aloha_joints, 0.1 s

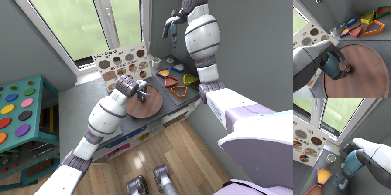R joints 68 32 -1 96 33 -99 4, 809 -437 323, -1 0 -100, 100 0 -1, 119, tips 21 -14 152, 30 130 154, 6 130 155. L joints 54 13 -49 117 19 -87 22, 581 -140 106, 0 -1 -100, -79 61 0, 42, tips 21 -26 153, 34 -89 155, 9 -89 155. Torso joints 436. Base. Head -22 56. Camera 202 -26 673, 51 -20 -83, -37 -93 0
[0.948, 0.220, -0.861, 2.040, 0.326, -1.524, 0.380, 0.35, 0.021, -0.026, 0.153, 0.034, -0.089, 0.155, 0.009, -0.089, 0.155, 1.191, 0.565, -0.009, 1.678, 0.569, -1.731, 0.063, 1.00, 0.021, -0.014, 0.152, 0.030, 0.130, 0.154, 0.006, 0.130, 0.155, 0.436, 0.000, 0.000, 0.000, -0.376, 0.986]

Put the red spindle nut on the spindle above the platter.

[0.919, 0.225, -0.839, 2.091, 0.231, -1.598, 0.481, 0.34, 0.021, -0.028, 0.153, 0.034, -0.088, 0.155, 0.009, -0.089, 0.155, 1.192, 0.564, -0.010, 1.680, 0.569, -1.732, 0.064, 1.00, 0.021, -0.014, 0.152, 0.030, 0.130, 0.154, 0.006, 0.130, 0.155, 0.436, 0.000, 0.000, 0.000, -0.373, 0.986]
